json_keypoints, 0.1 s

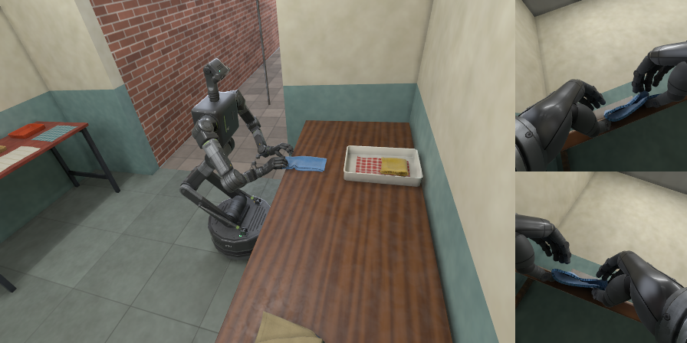R 421 -44 16, 86 40 -31, 34 0 94, 24, tips 15 28 124, 21 66 125, 4 68 125, -12 63 122, -28 65 109. L 422 54 16, 86 -39 -32, -34 0 -94, 31, tips 15 -24 124, 21 -69 125, 4 -70 125, -12 -70 122, -28 -72 109. Base. Camera 826 -1386 986, -33 75 -58, 94 31 -13
{"right": {"points": [317.8, -92.6, 53.0, 413.7, -44.4, -5.1, 428.6, -44.4, 36.2], "thumb": [15.3, 28.3, 123.9], "index": [21.1, 66.3, 125.1], "middle": [4.0, 68.0, 125.2], "ring": [-12.4, 62.7, 121.5], "little": [-27.7, 64.7, 109.3]}, "left": {"points": [318.3, 101.2, 53.5, 413.1, 54.0, -8.4, 430.6, 53.9, 39.6], "thumb": [14.9, -23.7, 123.9], "index": [20.9, -69.5, 125.1], "middle": [3.9, -70.1, 125.4], "ring": [-12.4, -70.4, 121.7], "little": [-27.6, -71.9, 109.1]}, "base": [0.0, 0.0, 0.000]}

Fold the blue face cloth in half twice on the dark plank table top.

{"right": {"points": [317.5, -92.0, 54.1, 413.2, -43.9, -5.3, 429.2, -43.8, 40.4], "thumb": [15.3, 24.8, 123.9], "index": [21.1, 69.3, 125.1], "middle": [4.0, 70.1, 125.2], "ring": [-12.4, 67.7, 121.5], "little": [-27.7, 69.7, 109.4]}, "left": {"points": [318.3, 101.2, 52.4, 412.6, 54.0, -10.8, 431.1, 53.9, 39.7], "thumb": [14.9, -22.1, 123.9], "index": [20.9, -71.5, 125.1], "middle": [3.9, -71.7, 125.4], "ring": [-12.4, -71.3, 121.7], "little": [-27.6, -73.9, 109.0]}, "base": [0.1, 0.0, 0.000]}
